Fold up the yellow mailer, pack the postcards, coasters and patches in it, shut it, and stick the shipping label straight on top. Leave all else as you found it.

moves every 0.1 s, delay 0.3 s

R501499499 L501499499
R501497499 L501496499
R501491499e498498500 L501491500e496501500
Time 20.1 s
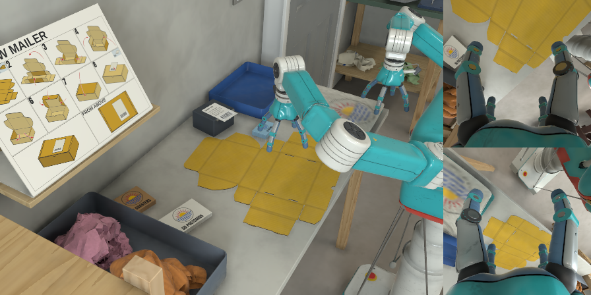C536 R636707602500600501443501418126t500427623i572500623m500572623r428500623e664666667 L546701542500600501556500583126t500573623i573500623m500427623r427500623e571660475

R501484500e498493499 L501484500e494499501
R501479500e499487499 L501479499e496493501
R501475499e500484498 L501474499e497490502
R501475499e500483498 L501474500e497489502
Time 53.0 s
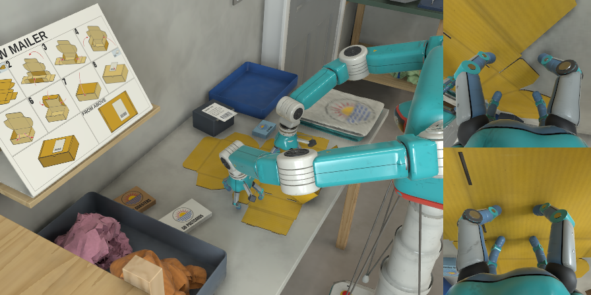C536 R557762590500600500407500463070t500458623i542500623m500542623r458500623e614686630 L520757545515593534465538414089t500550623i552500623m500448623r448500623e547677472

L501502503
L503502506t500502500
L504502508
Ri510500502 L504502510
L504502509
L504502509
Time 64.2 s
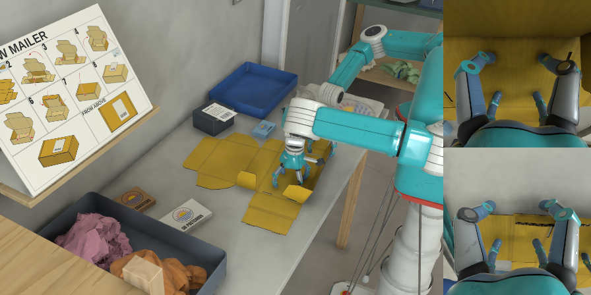C536 R592759611500600500410500456090t500448623i552500623m500551623r448500623e638681662 L559761566500600502538502407089t500552623i552500623m500449623r448500623e554664508

R476491477i499500500e477498481 Li496500502
R481495469e477499479 Lr502500502
R488498462i507500499 Lm500496500
R501505467i507500499 L502513498i500500501r505500501
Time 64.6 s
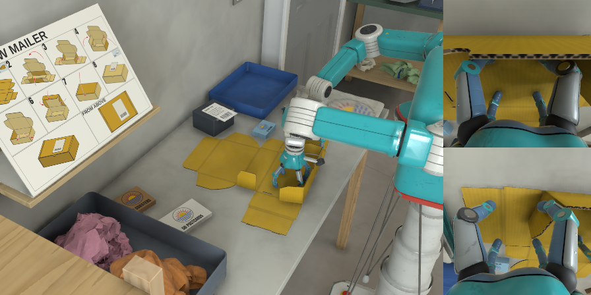C536 R582753609501600501411501455090t500448623i547500624m500551623r448500623e631678657 L559761566500600502538502408090t500552623i551500623m500448623r447500623e554664508

R508506475 Li501500501r506500501
R510506481i505500500 Lm500498500r507500501
R508505489 Li502500501
Li503500501r508500501
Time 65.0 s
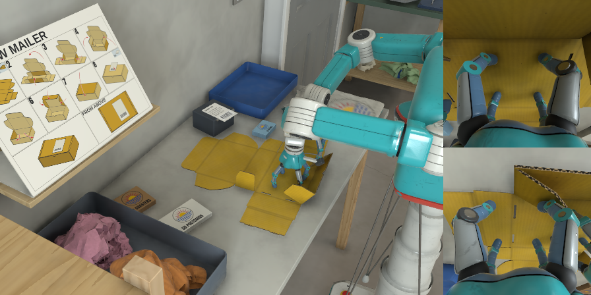C536 R579753594500600500410500456090t500448623i551500623m500551623r448500623e623679649 L559761566500600502538502407092t500552623i549500623m500446623r445500623e554664508

R498496506 Lm500499500r509500501
R493490514 Li504500501
R493486523 Lr510500501
R498484528 Li505500501m500501500r510500501
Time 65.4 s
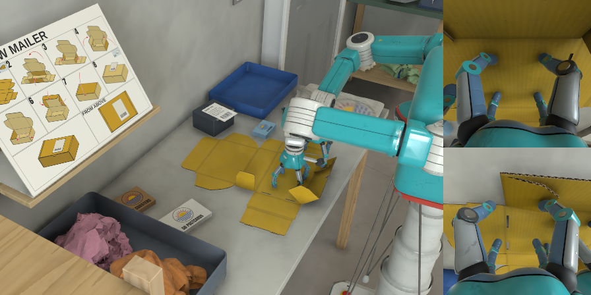C536 R582754590500600500410500456090t500448623i552500623m500551623r448500623e622682647 L559761566500600502538502407092t500552623i549500623m500446623r445500623e554664508

R508484528i499500500 Lr511500501
R516486525i498500500
R520482516499498500500 Li505500502r511500501
R517478507498495502500i498500500 Li506500502m500502501r512500501
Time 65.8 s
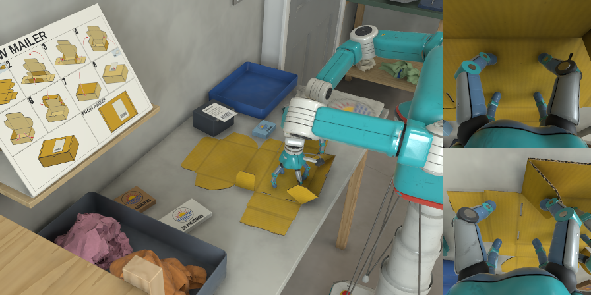C536 R581748600500600500410500456090t500448623i554500623m500551623r448500623e626677652 L559761566500600502538502407092t500552623i550500623m500446623r446500623e554664508

R497485510495487505500
R475496517492478508500 Lm500503501r512500501
R464500521490474510500e509502506 Li506500501r512500501
R463501521490474511500e507504504 Lr513500501
